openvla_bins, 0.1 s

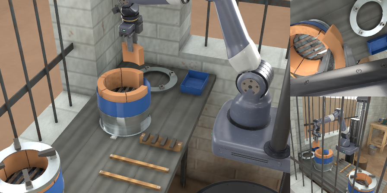R -51 -202 1661, 5 77 64, 46 -58 67, 24. Base. Camera 1073, -2 -82 -57

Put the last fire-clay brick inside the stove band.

136 134 114 126 153 150 0 128 128 128
